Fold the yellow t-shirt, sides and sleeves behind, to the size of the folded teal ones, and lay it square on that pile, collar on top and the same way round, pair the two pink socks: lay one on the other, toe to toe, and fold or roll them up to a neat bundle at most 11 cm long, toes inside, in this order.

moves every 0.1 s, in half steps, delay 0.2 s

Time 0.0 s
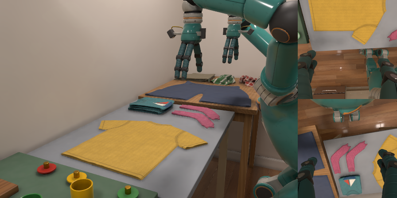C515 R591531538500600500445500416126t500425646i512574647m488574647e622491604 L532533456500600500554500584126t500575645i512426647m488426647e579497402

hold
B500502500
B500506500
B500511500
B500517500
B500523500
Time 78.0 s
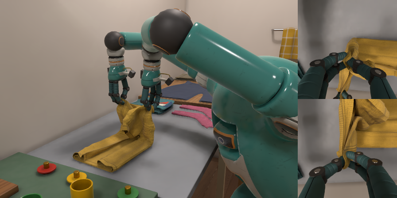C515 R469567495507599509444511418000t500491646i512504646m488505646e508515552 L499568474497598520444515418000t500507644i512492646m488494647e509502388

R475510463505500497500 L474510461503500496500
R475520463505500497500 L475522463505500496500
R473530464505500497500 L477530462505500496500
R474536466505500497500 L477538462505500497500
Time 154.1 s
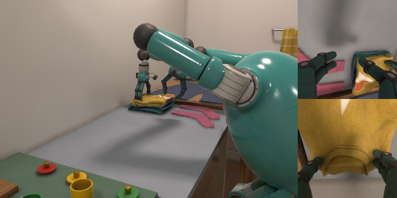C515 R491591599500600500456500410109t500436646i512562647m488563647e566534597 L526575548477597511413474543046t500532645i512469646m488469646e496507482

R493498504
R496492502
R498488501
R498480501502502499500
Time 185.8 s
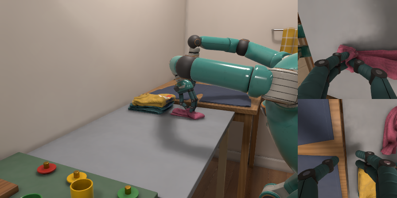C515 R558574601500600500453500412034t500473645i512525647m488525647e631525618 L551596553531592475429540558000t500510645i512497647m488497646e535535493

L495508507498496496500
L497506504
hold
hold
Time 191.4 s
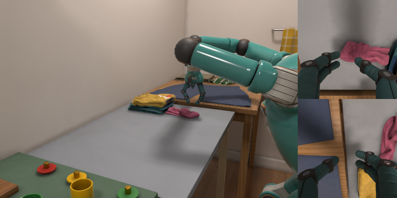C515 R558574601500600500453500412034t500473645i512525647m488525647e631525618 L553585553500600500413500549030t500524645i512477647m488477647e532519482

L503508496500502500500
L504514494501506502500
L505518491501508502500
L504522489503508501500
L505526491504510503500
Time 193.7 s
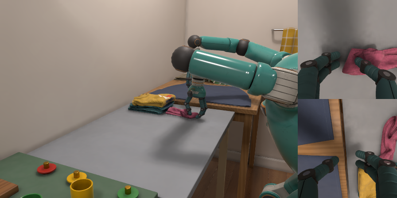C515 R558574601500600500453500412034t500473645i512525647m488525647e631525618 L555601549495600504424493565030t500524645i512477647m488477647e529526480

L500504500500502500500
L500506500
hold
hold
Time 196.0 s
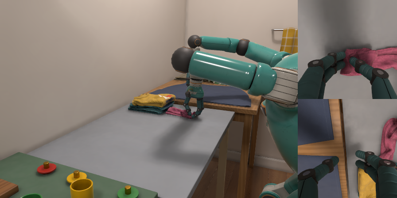C515 R558574600500600500453500412034t500473645i512525647m488525647e631525618 L553601551494600505424492565006t500512645i512489647m488489647e529527480

Lt500501500i500506499m500507499
Lt500501500i500506499m500507499
Li500506500
Lt500499500i500501500m500503499
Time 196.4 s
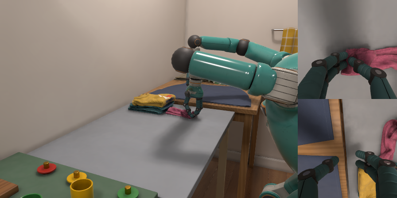C515 R558574600500600500453500412034t500473645i512525647m488525647e631525618 L552601552495600505424492565000t500510645i512494647m488494648e529527481

Lt500487494i500509495m500511494
Lt500476488i500517490m500519489
Lt500471483i500521487m500524486
hold
hold
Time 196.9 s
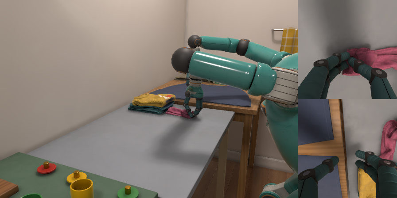C515 R558574600500600500453500412034t500473645i512525647m488525647e631525618 L553601552495600505424493565000t500509645i512497646m488496647e529527481

hold
L500500500
hold
L499496498
L499492498497498499500
L500488500
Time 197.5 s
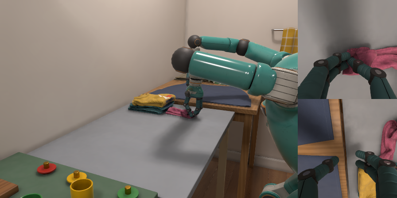C515 R558574601500600500453500412034t500473645i512525647m488525647e631525618 L553601552495600505424493565000t500508645i512498645m488497647e529527481

L502488499500498500500t500474484
L505488497501498502500
L507486496501496502500
L509486496501496502500
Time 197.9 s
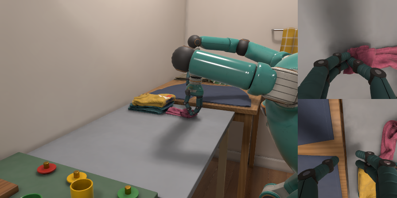C515 R558574601500600500453500412034t500473645i512525647m488525647e631525618 L553599551495600504423493564000t500508645i512498645m488497647e530526481

L511486495502496504500
L513488494504496503500
L511492495504498503500
L505496497
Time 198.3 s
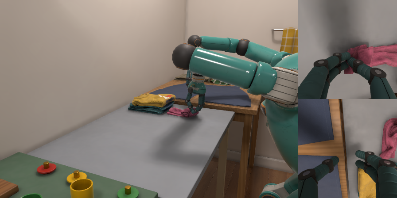C515 R558574601500600500453500412034t500473645i512525647m488525647e631525618 L555596550493600505422491562000t500508645i512498645m488497647e530524480

hold
hold
hold
L504498498
L505498497500498500500
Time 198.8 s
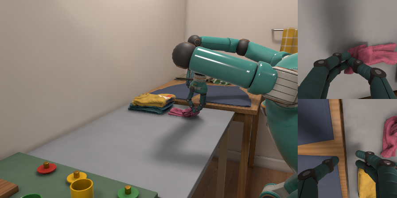C515 R558574601500600500453500412034t500473645i512525647m488525647e631525618 L556595550492599506422490561000t500508645i512498645m488497647e530523479

L509496496
L513494494499498498500
L513492494
L513490494499496498500
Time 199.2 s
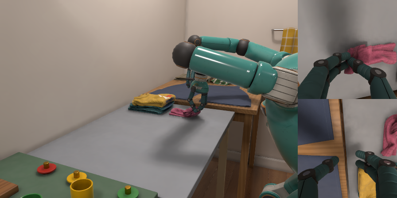C515 R558574601500600500453500412034t500473645i512525647m488525647e631525618 L557594549492599506421490561000t500508645i512498645m488497647e530522479

L513490494497496499500
L511490495497496499500
L509488496498496496500
L507486496498496496500
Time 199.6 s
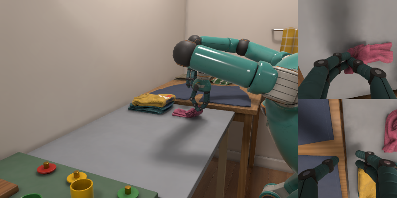C515 R558574601500600500453500412034t500473645i512525647m488525647e631525618 L560592548493600505419491559000t500508644i512498645m488497647e531521479

L505484497497496495500
L506484499495496494500
L504484500494494492500
L504482500493494490500
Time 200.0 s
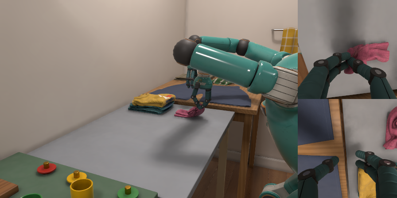C515 R558574601500600500453500412034t500473645i512525647m488525647e631525618 L561589547496600503417495556000t500508644i512498645m488497647e531520479

L502482499494496487500
L500484500493496486500
L496490502492494488500
L494492505493494490500
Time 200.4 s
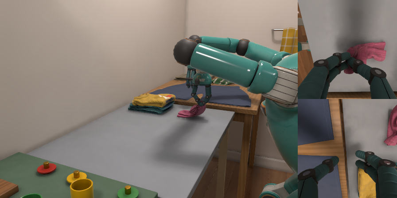C515 R558574601500600500453500412034t500473645i512525647m488525647e631525618 L562586547504600498415504553000t500508644i512498645m488497647e531520480

L491496504496496491500
L493498504496498493500
hold
hold
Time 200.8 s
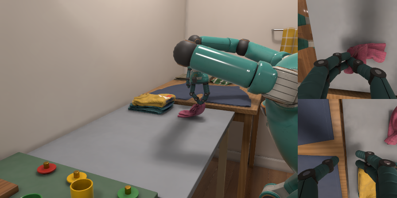C515 R558574601500600500453500412034t500473645i512525647m488525647e631525618 L561584547511599493414513550000t500508644i512498645m488497647e531521481

hold
hold
Li500519489
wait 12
L498498501498498496500
L495498503497498495500
L491496504496498491500
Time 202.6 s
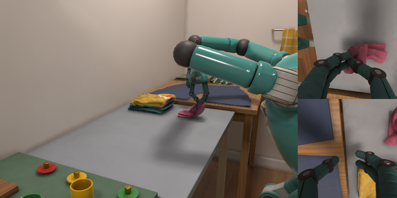C515 R558574601500600500453500412034t500473645i512525647m488525647e631525618 L561584547512599493414514550000t500508644i512499645m488497647e531522481

L487494506494496487500
L486494507493496486500
L486496507493496486500
L486498507493496486500
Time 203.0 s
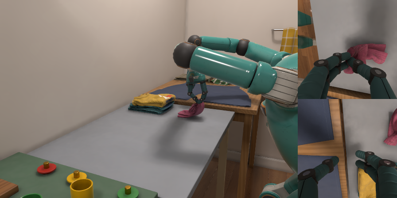C515 R558574601500600500453500412034t500473645i512525647m488525647e631525618 L559583548519598490414521547000t500508644i512499645m488497647e531523482

L486498507493496486500
L486500507494496487500
L486500507495498489500
L486500507495498489500
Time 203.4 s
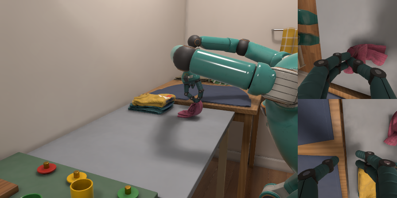C515 R558574601500600500453500412034t500473645i512525647m488525647e631525618 L556582550529594485416533543000t500508644i512499645m488497647e531526484

L484502508495498489500
L484502508495498489500
L484502508496496491500
L484502508496496491500
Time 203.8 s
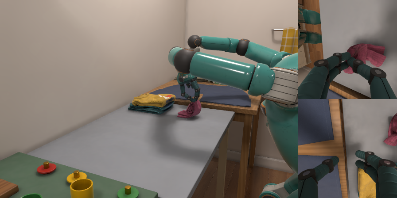C515 R558574601500600500453500412034t500473645i512525647m488525647e631525618 L553582551537591482418542540000t500508644i512499645m488497647e532529488

L487504509496498493500
L488504508497500495500
L491502504498500496500
hold
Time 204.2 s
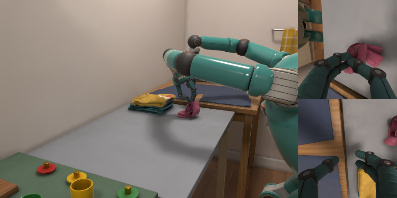C515 R558574601500600500453500412034t500473645i512525647m488525647e631525618 L550583553544588480420548537000t500508644i512499645m488497647e534532491

hold
hold
hold
hold
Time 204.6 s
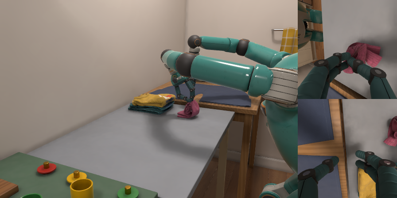C515 R558574601500600500453500412034t500473645i512525647m488525647e631525618 L549583554545587479421550536000t500508644i512499645m488497647e535533493

hold
L502502499498500496500
L506502499496500493500
L510502497494502487500
L514504497494502483500
L514506497493502481500
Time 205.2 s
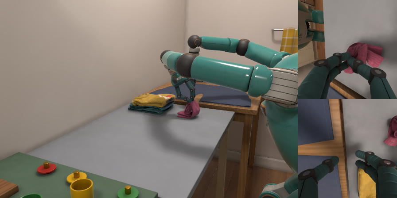C515 R558574601500600500453500412034t500473645i512525647m488525647e631525618 L550583554548585478423553536000t500508644i512499645m488497647e535534493

L512506496491502482500
L510506497492502484500
L510506497493500486500
L506506499494500487500
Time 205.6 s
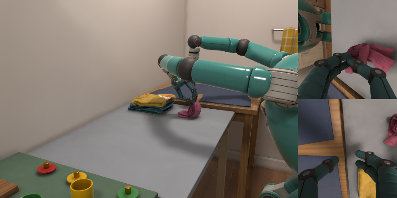C515 R558574601500600500453500412034t500473645i512525647m488525647e631525618 L553584553558576472431565533000t500508644i512499645m488497647e537538497

L504506500496500491500
L504508500496500493500
L500508500496500493500
L498510501497500495500e510504511
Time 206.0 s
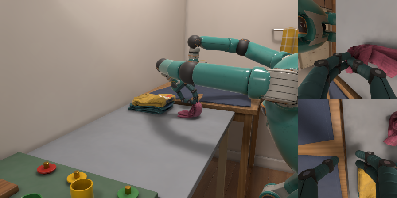C515 R558574601500600500453500412034t500473645i512525647m488525647e631525618 L554585553564570469437571531000t500508644i512499645m488497647e539541500

L498510501497500495500e511500513
L498510501498500496500e509500513
L498512501e508500512
L496508502499500498500e510496511
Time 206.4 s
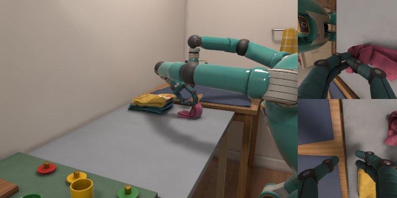C515 R558574601500600500453500412034t500473645i512525647m488525647e631525618 L554587553567566467440575529000t500508644i512499645m488497647e541543502

L496506502
hold
hold
hold
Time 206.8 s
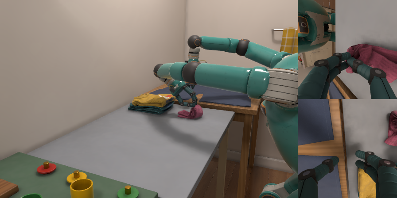C515 R558574601500600500453500412034t500473645i512525647m488525647e631525618 L553589553568565467441576528000t500508644i512499645m488497647e543543504

L498500501
L495500503501500502500
L491500504502500504500
L487498506503498505500
L487500506503498505500
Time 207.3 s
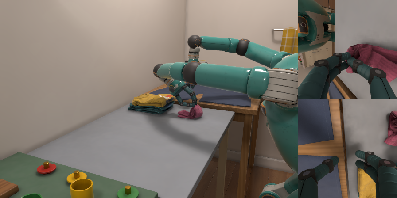C515 R558574601500600500453500412034t500473645i512525647m488525647e631525618 L553589553568566467441575529000t500508644i512499645m488497647e543543505

L487502506503500505500
L487502504503500505500
L487500506503498505500
L487502506503498505500
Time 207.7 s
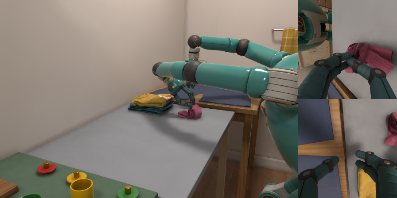C515 R558574601500600500453500412034t500473645i512525647m488525647e631525618 L550589555565569469438572530000t500508644i512499645m488497647e545542506

L487502506504500507500
L489504505504500507500
L489504505504498507500
L489506505504498507500
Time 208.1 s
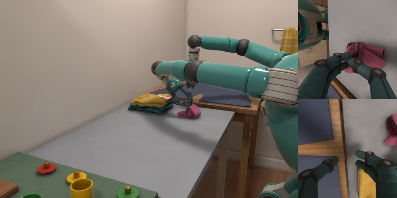C515 R558574601500600500453500412034t500473645i512525647m488525647e631525618 L547590556563572471434569531000t500508644i512499645m488497647e546542507

L489506505504498507500
L493506504504498507500
L495504503
L496502502501500502500
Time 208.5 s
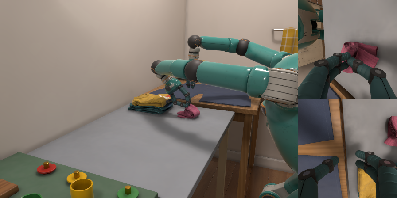C515 R558574601500600500453500412034t500473645i512525647m488525647e631525618 L545591557559576474431565532000t500508644i512499645m488497647e545541507

hold
hold
hold
hold
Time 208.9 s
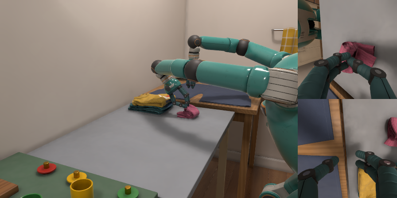C515 R558574601500600500453500412034t500473645i512525647m488525647e631525618 L544592558558578475429563532000t500508644i512499645m488497647e545541506

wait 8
L497500499501500502500
L494502501502500504500
L490502503502498508500
L488504504503498510500
L487504502504498509500e491482491
L490504503504498509500
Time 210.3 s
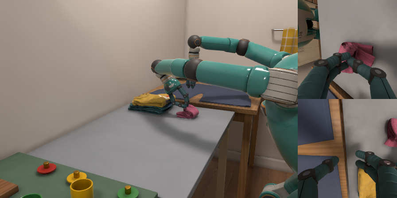C515 R558574601500600500453500412034t500473645i512525647m488525647e631525618 L543592558555580476427561532000t500508644i512499645m488497647e544540506

L490504503504498509500
L492506502503498510500
L492508502503498510500
L495508503504498509500
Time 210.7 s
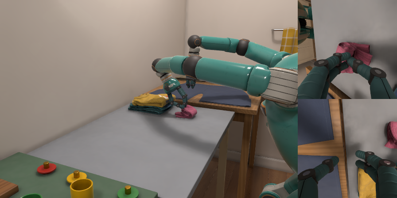C515 R558574601500600500453500412034t500473645i512525647m488525647e631525618 L541593558550584479423555533000t500508644i512499645m488497647e543536503

L494506501504498509500
L496504500
L498502501502500504500
hold
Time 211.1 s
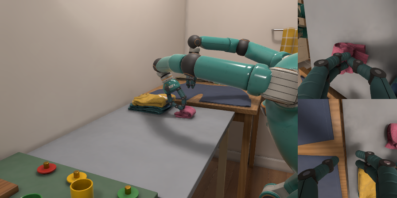C515 R558574601500600500453500412034t500473645i512525647m488525647e631525618 L539595559545588482419548533000t500508644i512499645m488497647e540534501

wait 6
Lm500522487
L497500499t500485490i500508494m500512492
Lt500502498i500491500m500494498
L497500499t500514501i500480502m500482500
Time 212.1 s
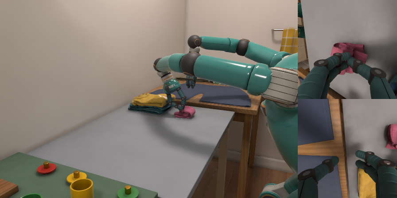C515 R558574601500600500453500412034t500473645i512525647m488525647e631525618 L539595559543588483418547533000t500508644i512499645m488497647e540533500

L497500499499500503500t500517502i500479502m500480501
L495500498500500504500t500516503m500483501
L496500500503500505500t500506501i500493500m500493500
L496500500504500507500i500499500m500499500
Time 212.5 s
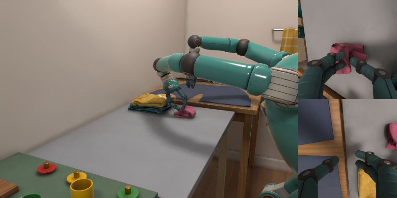C515 R558574601500600500453500412034t500473645i512525647m488525647e631525618 L538595559543589482418546533016t500517645i512484646m488484646e540533500

L496498500504500513500
L496498500506500517500
L498498501508500521500
L498498501510500524500
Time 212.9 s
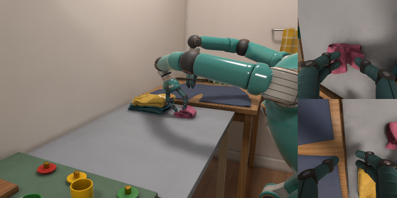C515 R558574601500600500453500412034t500473645i512525647m488525647e631525618 L537595559537592484415540534029t500524646i512478647m488477647e539530498

L500496500510500524500
L499496498509500522500
L500496500507500519500
L501494502508500516500
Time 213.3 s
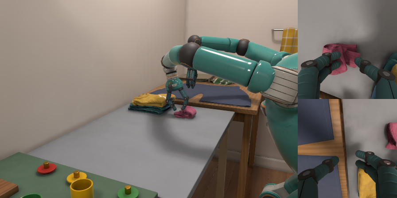C515 R558574601500600500453500412034t500473645i512525647m488525647e631525618 L537595559522597491410523536029t500524646i512478647m488478647e537523492

L500490500506500513500
L502486499504500512500
L502482499504500512500
L502478499503502510500
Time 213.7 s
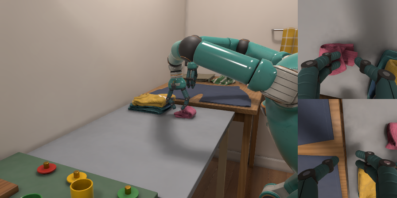C515 R558574601500600500453500412034t500473645i512525647m488525647e631525618 L537593559509599496408510537029t500524646i512478647m488478647e537517489

L502476499504502507500
L504476498504502507500
L505476497503502505500
L506476495503502505500
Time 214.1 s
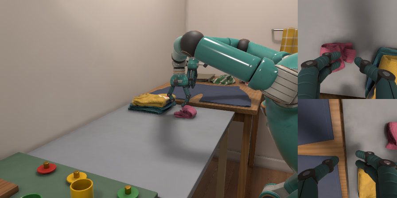C515 R558574601500600500453500412034t500473645i512525647m488525647e631525618 L537589559502600499408503538029t500524646i512478647m488478647e538513487

L507476492502502504500
L511476490502502504500
L515474486502504504500
L518474482502504504500
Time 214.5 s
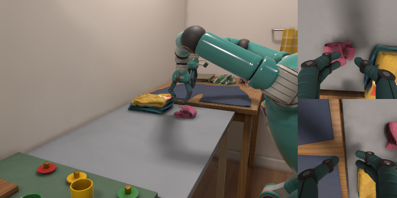C515 R558574601500600500453500412034t500473645i512525647m488525647e631525618 L538584558498600501408498540029t500524646i512478647m488478647e538508484

L522472480502504504500e507470479
L523474480500504504500e510470479
L523474478e508474480
L521478479500502500500
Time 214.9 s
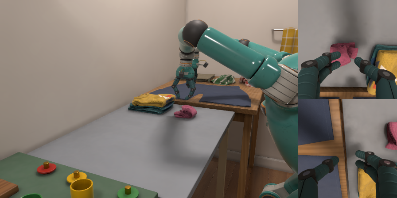C515 R558574600500600500453500412034t500473645i512525647m488525647e631525618 L542578554495600503409495542029t500524646i512478647m488478647e539503480

L518480482500504500500
L517484485
L514488488
L509490491
